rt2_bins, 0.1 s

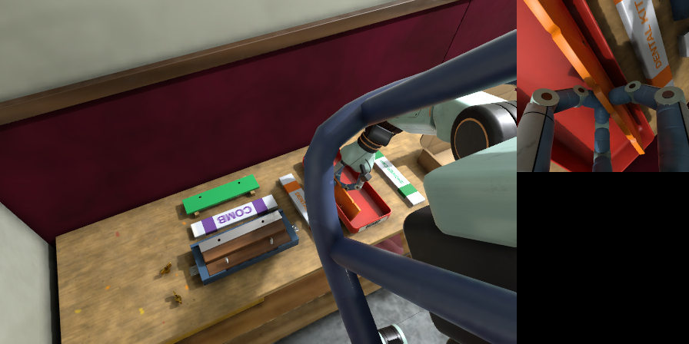R 472 10 32, -3 46 -89, 81 53 25, 4, tips 0 -8 132, 14 8 133, -6 2 133. Base. Camera 2 374 783, 61 -18 -77, -31 -95 -3

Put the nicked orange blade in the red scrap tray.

0 128 128 128 128 128 128 255 128 126 130 132 131 131 124 130 132 128 128 128
